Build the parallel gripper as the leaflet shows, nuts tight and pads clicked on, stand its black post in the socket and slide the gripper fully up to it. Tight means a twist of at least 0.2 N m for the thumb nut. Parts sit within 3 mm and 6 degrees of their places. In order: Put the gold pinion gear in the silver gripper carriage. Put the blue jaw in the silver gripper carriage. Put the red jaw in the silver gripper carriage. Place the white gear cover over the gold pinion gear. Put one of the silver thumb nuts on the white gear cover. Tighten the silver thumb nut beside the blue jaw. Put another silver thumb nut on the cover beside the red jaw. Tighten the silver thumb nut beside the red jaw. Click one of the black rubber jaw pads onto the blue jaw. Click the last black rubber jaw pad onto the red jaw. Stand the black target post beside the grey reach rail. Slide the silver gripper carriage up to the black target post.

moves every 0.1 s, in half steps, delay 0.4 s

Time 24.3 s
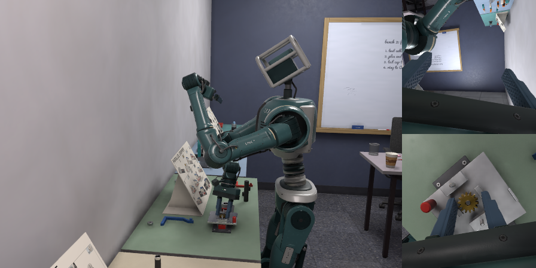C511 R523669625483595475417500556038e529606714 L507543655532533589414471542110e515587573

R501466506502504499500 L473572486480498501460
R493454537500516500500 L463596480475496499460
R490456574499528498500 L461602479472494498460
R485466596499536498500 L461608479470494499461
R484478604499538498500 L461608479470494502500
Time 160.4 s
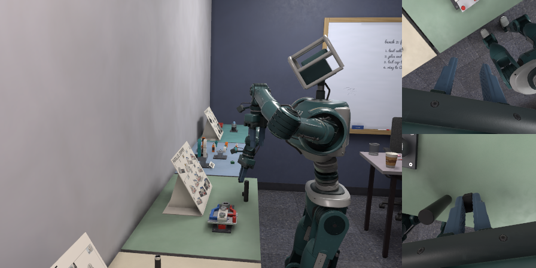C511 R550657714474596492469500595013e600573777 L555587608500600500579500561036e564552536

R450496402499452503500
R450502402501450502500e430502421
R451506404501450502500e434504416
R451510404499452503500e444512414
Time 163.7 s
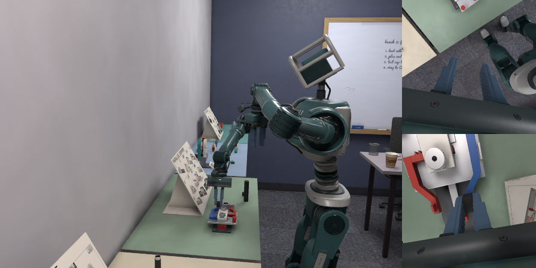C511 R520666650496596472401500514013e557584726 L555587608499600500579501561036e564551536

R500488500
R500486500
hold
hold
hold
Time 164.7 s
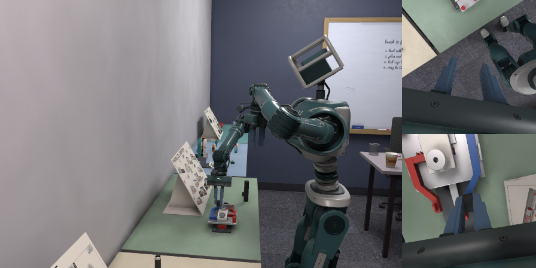C511 R520665650496596474401500514013e557583726 L555587608500600500579500561036e564551536

hold
R500502500
hold
hold
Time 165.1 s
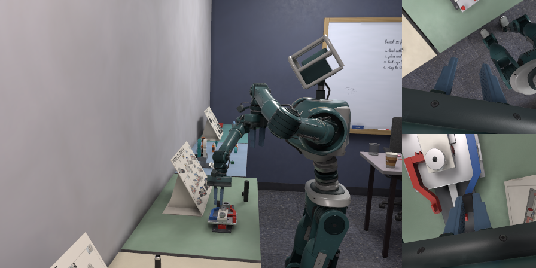C511 R520666650496596472401500514013e557584726 L555587608500600500579500561036e564551536

hold
R500474500
R503450505500502500525
R512442534503510505500
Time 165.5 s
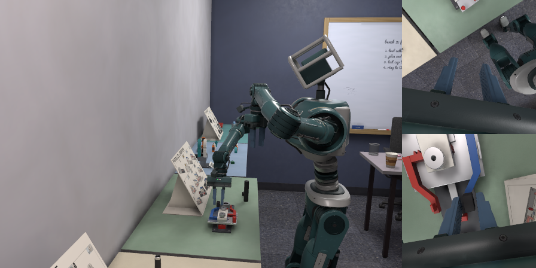C511 R520666651496596473401500514023e557584726 L555587608500600500579500561036e564551536

R525454568504518509500e518448569
R533468591508522512500e529450582
R538480600511522513500e537456580 Le500504500
R538488600512522514500
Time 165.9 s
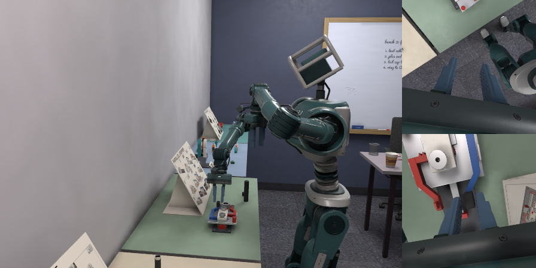C511 R520661651496596473401499514026e557581728 L555587608500600500579500561036e564551536

R534488601514524515500
R536490600515524513500
R537492602514524511500
R538492600508522503500e561486566
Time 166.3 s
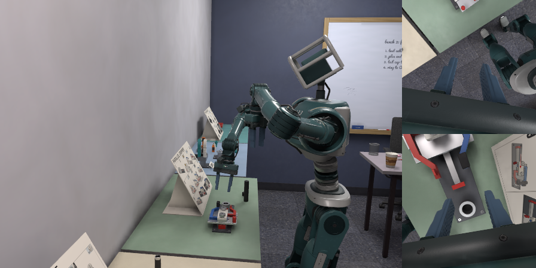C511 R527653671481597482405488530048e565569748 L555587608500600500579500561036e564552536

R541494598500520496500e574484569
R546496593491520491500
R552500588485518487500
R558510581482518486500
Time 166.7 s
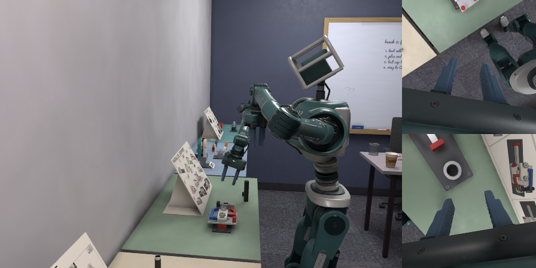C511 R533651690470595494413476543048e573567758 L555587608500600500579500561036e564552536

R563524565480518487500e607526550
R569546535481518489500e585534532
R563562505483518493500
R545568491488516495500
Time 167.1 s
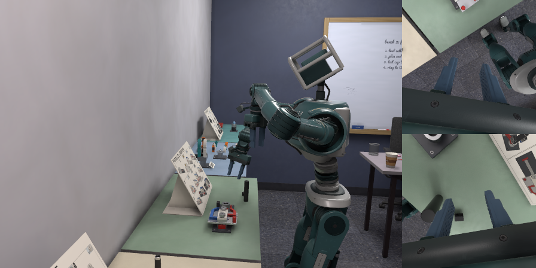C511 R542650711475597493419483556048e592565773 L555587608500600500579500561036e564552536

R523560493492510497500e506536499
R510536497496506500500
hold
R500500500
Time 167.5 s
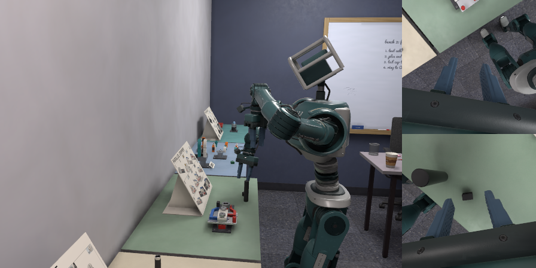C511 R556659720480597483426497567048e609571781 L555587608500600500579500561036e564552536

hold
R498506501
R492526506502500499500
R486548512
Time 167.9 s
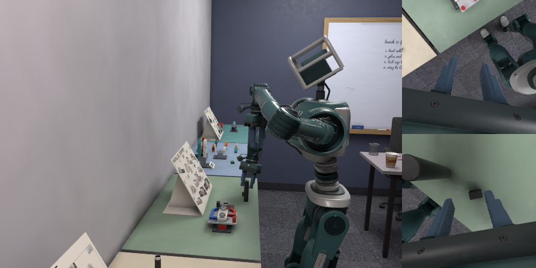C511 R559668719480596480430500571048e610576781 L555587608500600500579500561036e564552536

R488554508
R495548504
R499528503
hold
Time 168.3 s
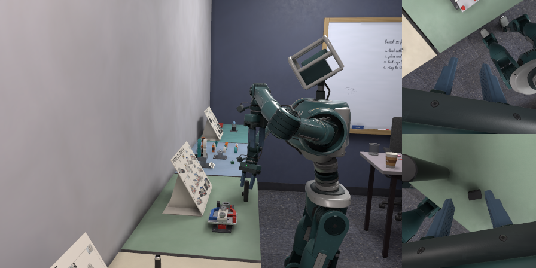C511 R559670719480596481430500571048e609577780 L555587608500600500579500561036e564552536

R500500500
hold
R500500500500500500460
R500500500500500500460
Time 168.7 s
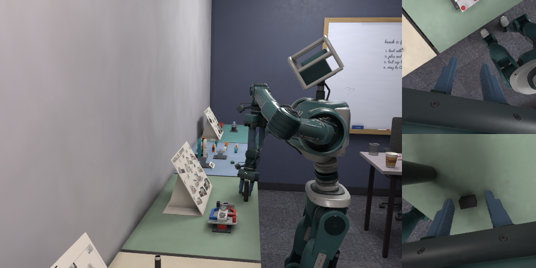C511 R557680720481596481430500571048e605581778 L555587608500600500579500561036e564552536

R500500500500500500460
R500500500500500500462
hold
hold
hold
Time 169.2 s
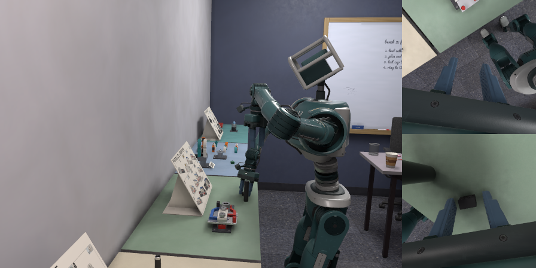C511 R557680720481596481430500571038e605581779 L555587608500600500579500561036e564552536

hold
R500484500
R496464500500502500500
R475436499500514500500e505470506
R455418495500526500500
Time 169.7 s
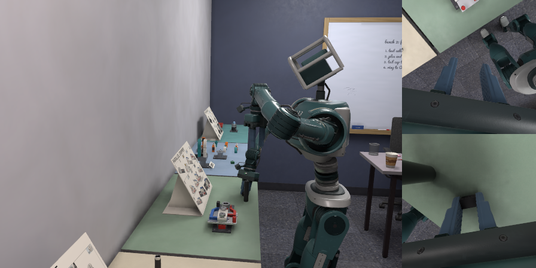C511 R557680720481596481430500571022e605581779 L555587608500600500579500561036e564552536

R441422475500530500500
R441438449502532499500
R450458420502534499500
R462474400502534499500e400510446
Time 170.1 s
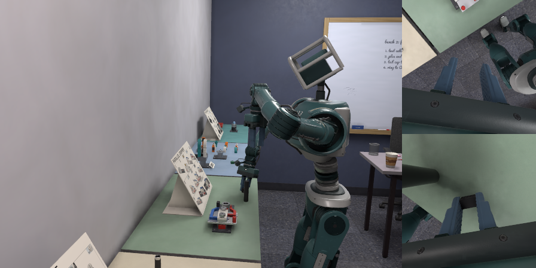C511 R555672720480596482433500574022e607578779 L555587608500600500579500561036e564552536

R475488390500532500500e399518434
R478492388500534500500e401524421
R482496391500534500500e409524413
R483496388500534500500
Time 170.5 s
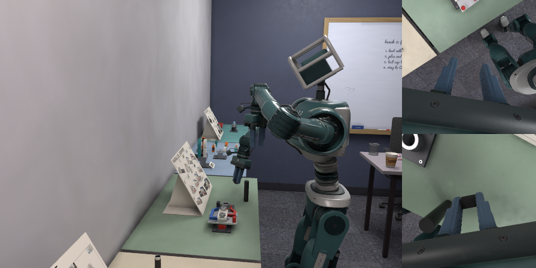C511 R543658708476596488455500589022e591576772 L555587608500600500579500561036e564552536

R483498388501534502500
R483498388501534502500
R483504388501532502500
R485510392500530500500e458526383
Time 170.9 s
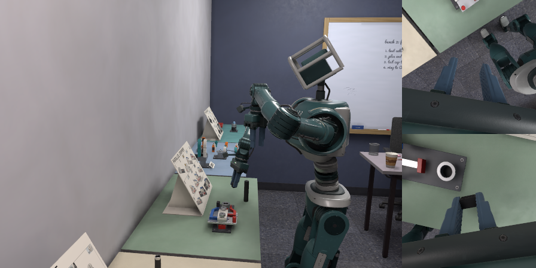C511 R539656687474596493475500597022e575580759 L555587608500600500579500561036e564552536

R488526417500526500500e476526405
R492536444499520503500e489524432
R497528475499510503500e498518470
R498510492
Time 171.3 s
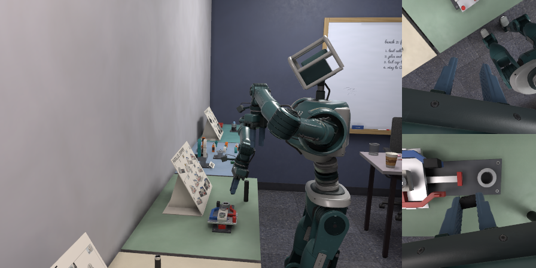C511 R536656662473596500499500600022e561587736 L555587608500600500579500561036e564552536

hold
hold
R498506501500502500500
R498512501
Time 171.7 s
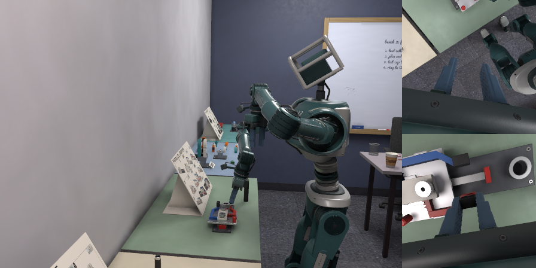C511 R535662649472596504514500599022e558591720 L555587608500600500579500561036e564552536

R500512500
R500508500
R500508500
R500508500
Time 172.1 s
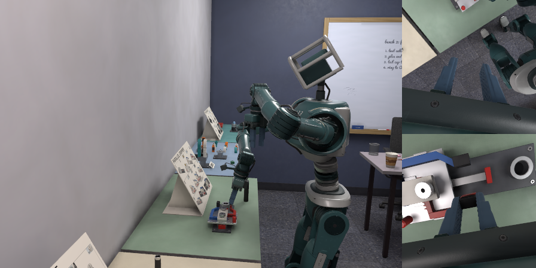C511 R534663649472596504515500599023e558592720 L555587608500600500579500561036e564552536

R500506500
R500504500499500498500
R500504500
hold
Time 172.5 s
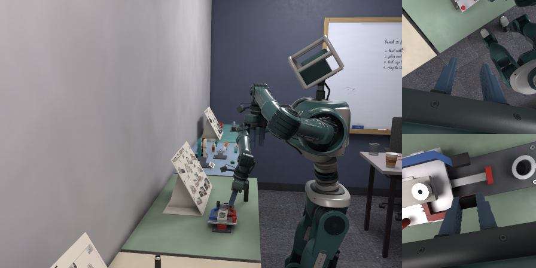C511 R534664649472596504515500599023e558593720 L555587608500600500579500561036e564552536

hold
hold
R500504500
R500512500
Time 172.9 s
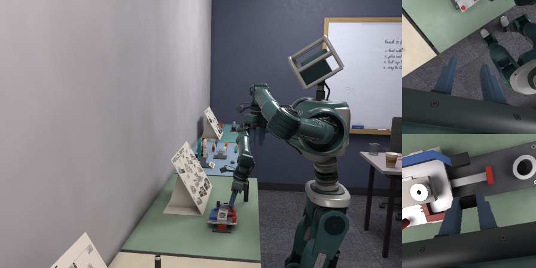C511 R534665649473596504515500599023e558593720 L555587608500600500579500561036e564552536

R500518500
R500520500
R500522500
hold
hold
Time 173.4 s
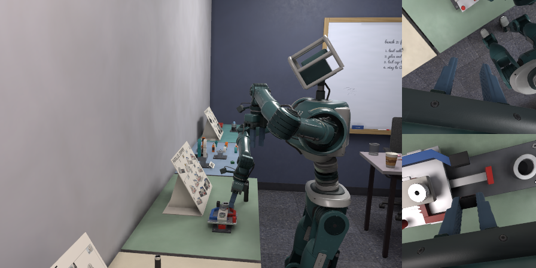C511 R534666649473596504515500599023e559594720 L555587608500600500579500561036e564552536

R500510500
R503500501
R502494499
R502490499
R500490500
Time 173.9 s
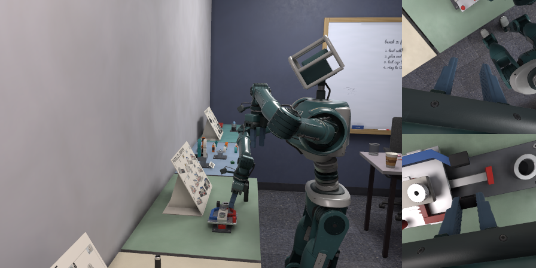C511 R534666649472596504515501599023e559594720 L555587608499600500579501561036e564552536

hold
hold
hold
R499500498
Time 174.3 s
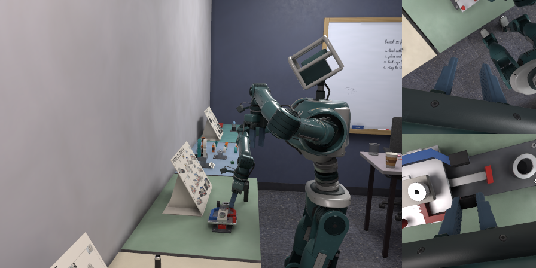C511 R534666649473596505515499599023e559594720 L555587608500600500579500561036e564552536

R500504500496500502510
R500506500
hold
hold
hold
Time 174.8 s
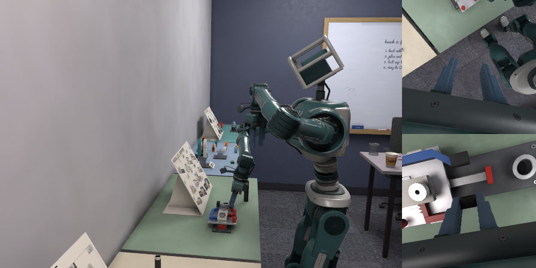C511 R534666649473596505515500599028e559594720 L555587608500600500579500561036e564552536

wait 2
R500474500
R503448505500502500521
R515438531496506500500
R530444557491508500500
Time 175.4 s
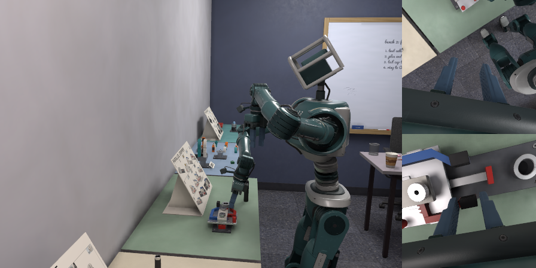C511 R534666649473596504515500599033e559594720 L555587608500600500579500561036e564552536

R539452579488510499500
R541462584488512499500
R543470588488512499500e548478601
R544472590492512497500
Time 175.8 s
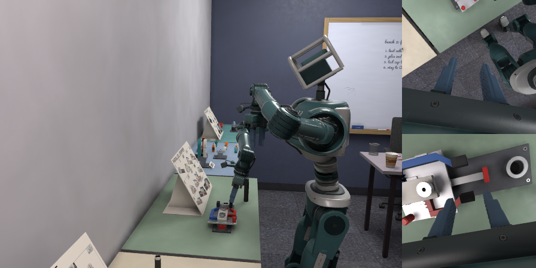C511 R535658651473596503516501599048e558590724 L555587608500600500579500561036e564552536

R544474594503514496500
R543476597512514497500
R542482595514514497500
R541490593514514497500
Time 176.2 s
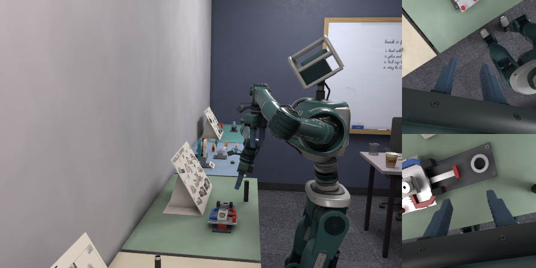C511 R543649669472596497524510597054e566586745 L555587608500600500579500561036e564552536

R534506574510512497500e548486543
R524520553506508499500
R513518527
R504510509502502499500
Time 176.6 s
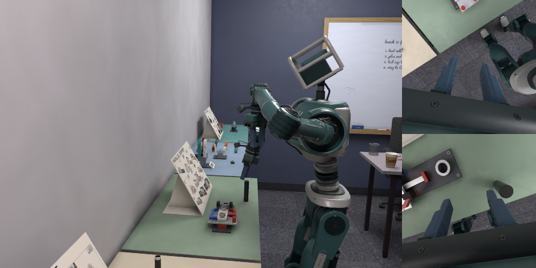C511 R552644689473596504533505594054e578582761 L555587608500600500579500561036e564552536

R500502500
hold
R500504500
R495524503
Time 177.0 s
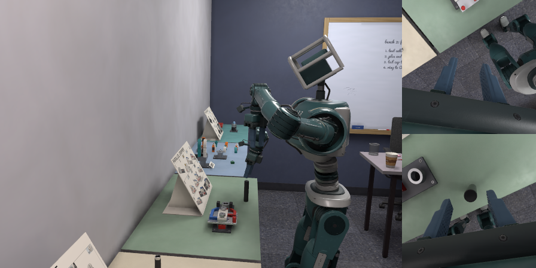C511 R558647701474596511539500592054e586580769 L555587608500600500579500561036e564552536

R488544503
R492552502
R496548502
R500544500
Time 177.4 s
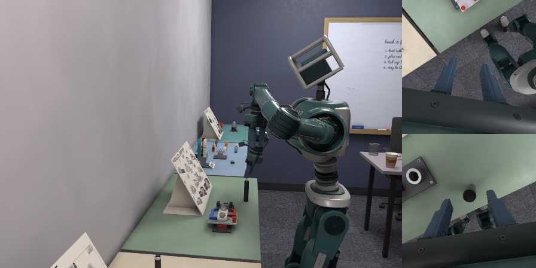C511 R558647701475596511539500592054e586581768 L555587608500600500579500561036e564552536

R500540500498500501500
R500526500
hold
hold
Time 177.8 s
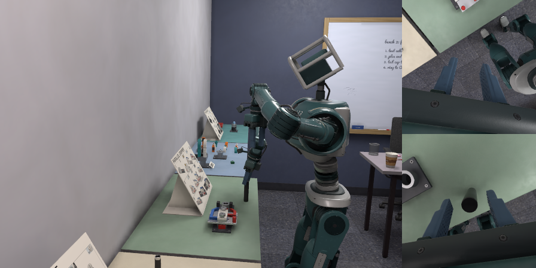C511 R556657702475596511540500592054e586585767 L555587608500600500579500561036e564552536

hold
R500500500500500500460
R500500500500500500460
R500500500500500500460
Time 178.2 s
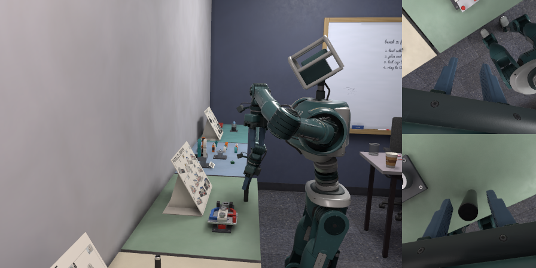C511 R556662702474596511540500592054e587588767 L555587608500600500579500561036e564552536

R500500500500500500460
R500500500500500500466
hold
hold
hold
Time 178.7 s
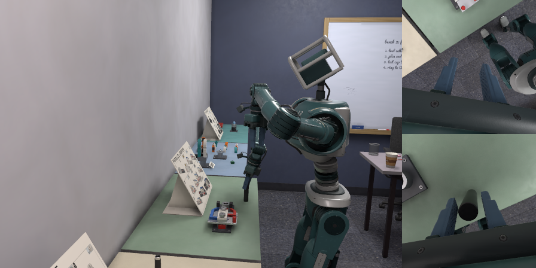C511 R556662702474596511540500592029e587588767 L555587608500600500579500561036e564552536

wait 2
R500484500
R496466497500498500500e494480501
R472452476500492500500e471472485
R449448451502484499500e447476464
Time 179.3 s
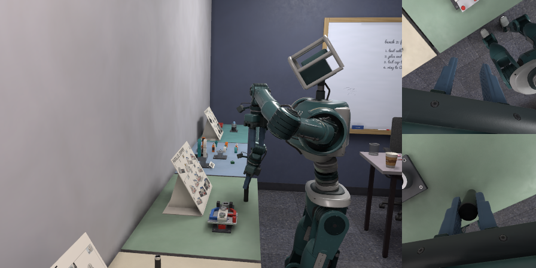C511 R556662702474596511540500592023e587588767 L555587608500600500579500561036e564552536

R430454434502480499500e434480448
R424468426500480500500e435486440
R420478423498480501500e439488434
R421488425499480503500
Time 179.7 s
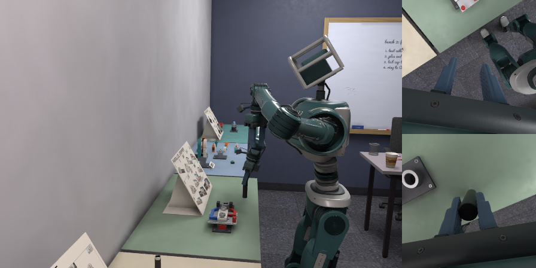C511 R552655698474596509536500593023e584585766 L555587608500600500579500561036e564552536

R438510441501484502500
R458528460501488502500
R480524481
R494510496498498501500
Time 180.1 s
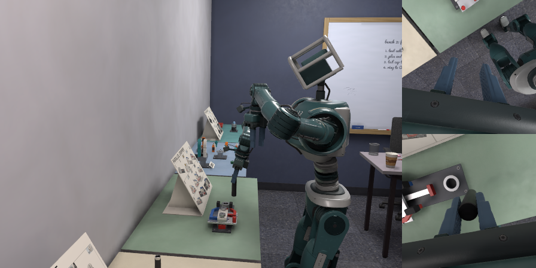C511 R535648681474596505520500598023e568581750 L555587608500600500579500561036e564552536

hold
hold
R500508500
R497514499
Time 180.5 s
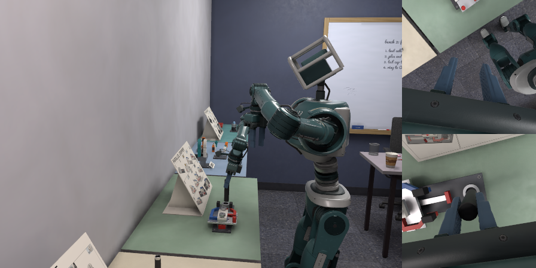C511 R529652675473596504515500599023e565584745 L555587608500600500579500561036e564552536

R497514499
R498508501
R501508502
R501508502
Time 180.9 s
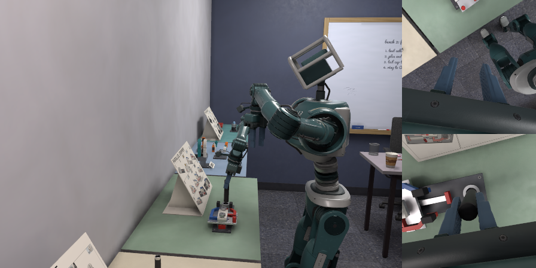C511 R529653675473596504515500599023e565584745 L555587608500600500579500561036e564552536

R500506500
hold
hold
hold
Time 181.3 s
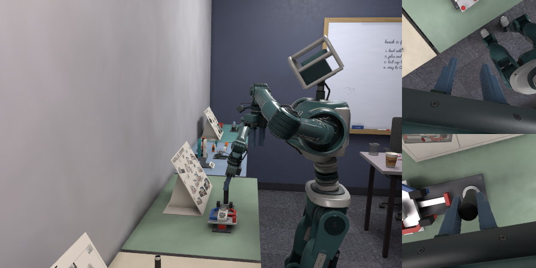C511 R529655675473596504515500599023e565585744 L555587608500600500579500561036e564552536

R500508500
R500516500
R500520500
R500518500501500502521
R500512500
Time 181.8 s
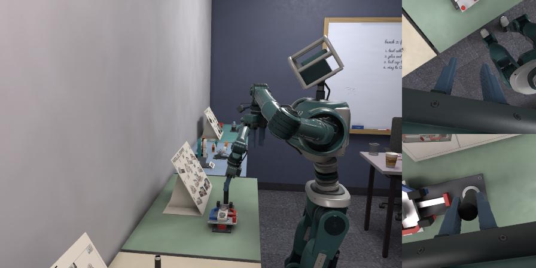C511 R529656675473596504515500599023e565586744 L555587608500600500579500561036e564552536

hold
hold
hold
hold
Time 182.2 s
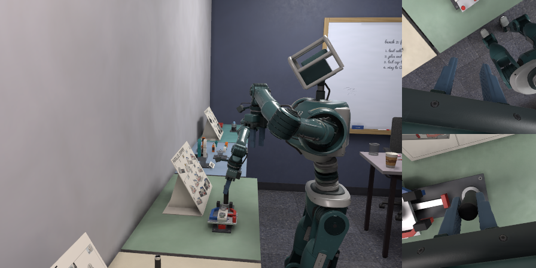C511 R529660675472596504515500599028e565588744 L555587608500600500579500561036e564552536

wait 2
R500480500 L500470500
R500460500 L500442500
R500440500 L500428500
R501436493499496498500e493460504 L502434499
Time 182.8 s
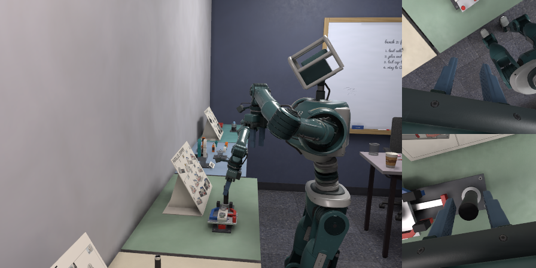C511 R529660675472596504515500599044e565588743 L555587608500600500579500561036e564552536

R504448458497484499500 L500458500
R505470420494470501492 L500486500
R509492395492462502500
R509502391491460504500
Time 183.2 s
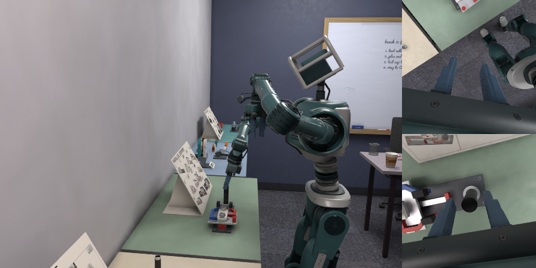C511 R529649675472596503514500599044e565582745 L555574608500600500579500561036e564547538

R509510391493460504500
R508512394495460504500
R510516393500460504500e479506417 L500500500
R509518395504462505500e483502410
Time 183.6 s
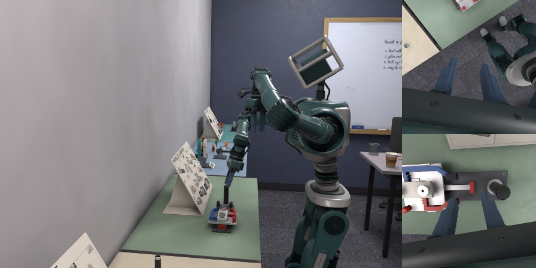C511 R530646655472596492489505599036e559582734 L555572608500600500579500561036e564546539

R507522396505464506500e489506405
R508528403505464506500
R506536426504470507500
R504540449501478506500
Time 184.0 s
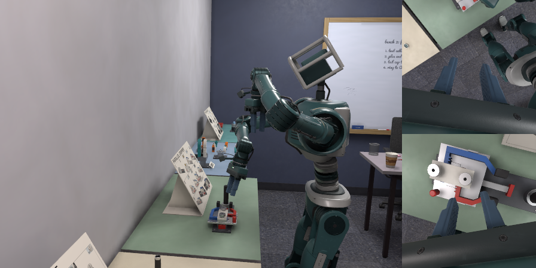C511 R532649633473595484461505592036e555584716 L555572608500600500579500561036e563546539

R502528477500486504500
R501510493
hold
R500500500
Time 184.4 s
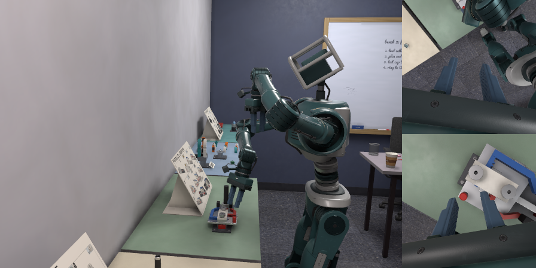C511 R534655617473594481443500582036e555586703 L555572608500600500579500561036e563546539

R500504500
R504524498497502499500
R507546496
R505554497497502499500
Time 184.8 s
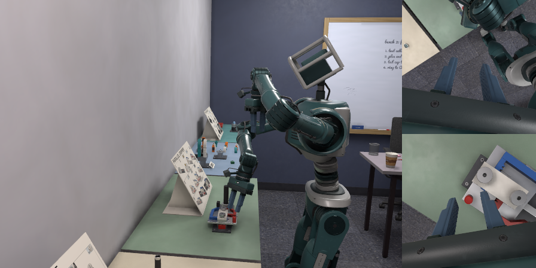C511 R534657615472594480440499580036e556588700 L555572608500600500579500561036e564546539

R504546498
R503526501
R500508500
hold
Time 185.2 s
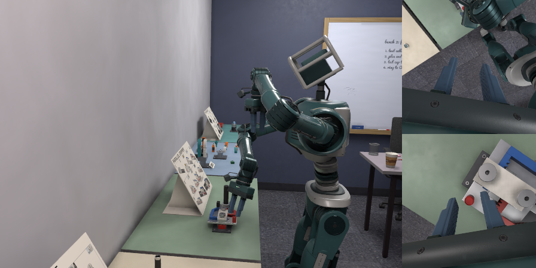C511 R535665615473594479441501581036e557593699 L555572608500600500579500561036e564546539

R500500500500500500464
hold
hold
hold
